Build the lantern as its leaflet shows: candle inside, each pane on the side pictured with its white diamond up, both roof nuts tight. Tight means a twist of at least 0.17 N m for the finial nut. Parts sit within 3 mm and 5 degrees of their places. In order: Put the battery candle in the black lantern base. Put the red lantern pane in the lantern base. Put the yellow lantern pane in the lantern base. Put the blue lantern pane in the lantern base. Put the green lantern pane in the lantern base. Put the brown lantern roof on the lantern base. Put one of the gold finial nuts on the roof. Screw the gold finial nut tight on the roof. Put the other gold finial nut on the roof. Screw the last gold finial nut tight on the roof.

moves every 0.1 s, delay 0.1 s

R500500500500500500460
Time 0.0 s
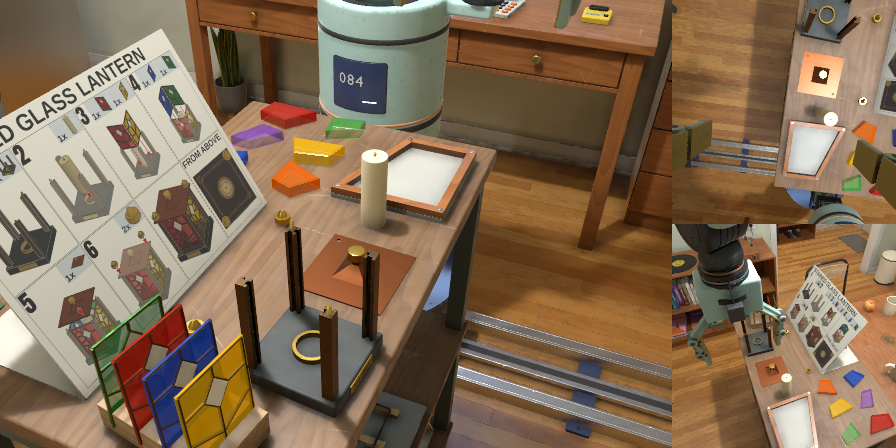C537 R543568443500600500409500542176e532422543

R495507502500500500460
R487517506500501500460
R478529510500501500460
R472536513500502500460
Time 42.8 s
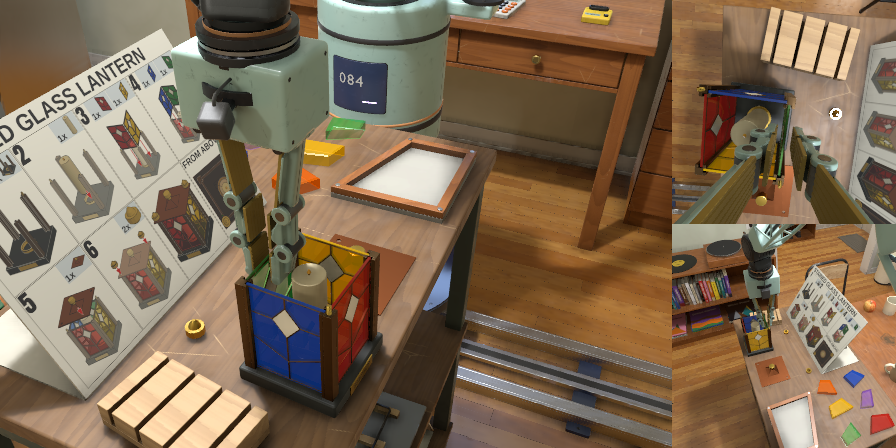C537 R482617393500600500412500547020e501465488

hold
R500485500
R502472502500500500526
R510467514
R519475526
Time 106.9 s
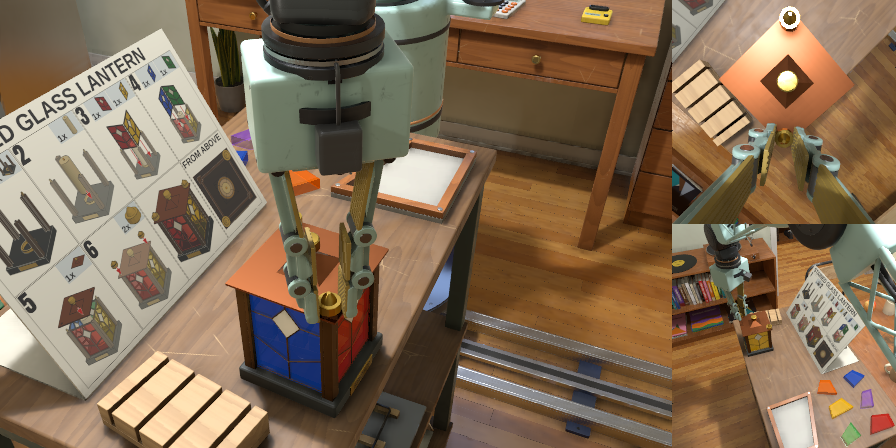C537 R499609369500600500599500515023e510477477

hold
R501501500500494500500
R501501500500479500500
R500500500500465500500
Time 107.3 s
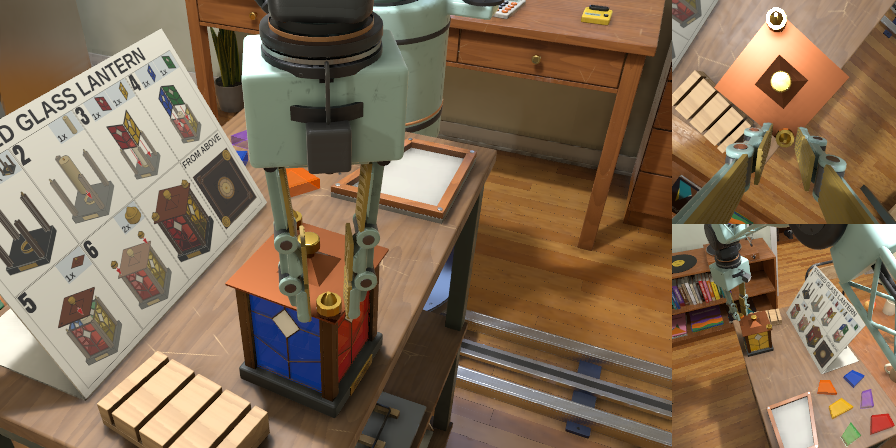C537 R499609369500600500599500511033e510477477

R500500500500458500500
R500500500500457500500
R500500500500457500500
R500500500500458500500
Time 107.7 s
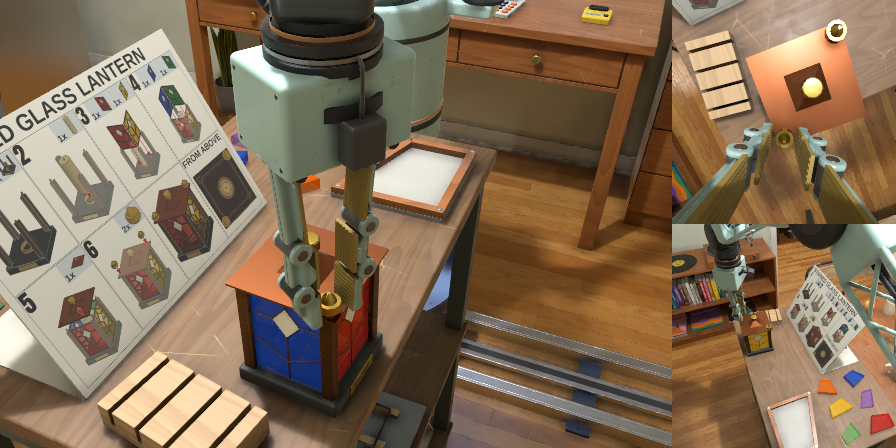C537 R499609369500600500578500562033e510477477

R500500500500458500500
R500500500500458500500
R500500500500458500500
R500500500500458500500
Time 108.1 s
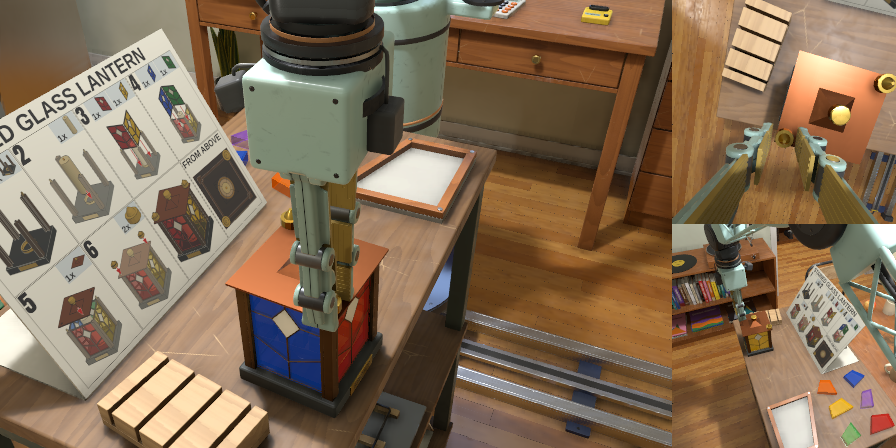C537 R499609369500600500527500596033e510477477

R500500500500458500500
R500500500500458500500
R500500500500458500500
R500500500500458500500
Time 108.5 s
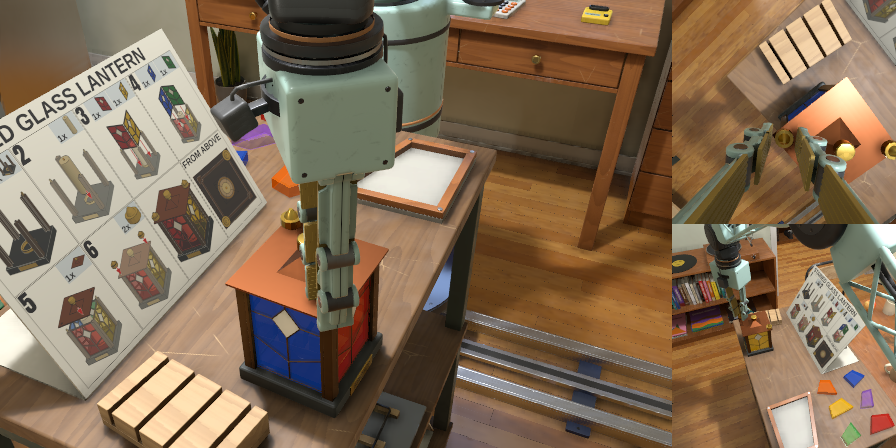C537 R499609369500600500466500594033e510477477

R500500500500458500500
R500500500500457500500
R500500500500457500500
R500500500500458501500
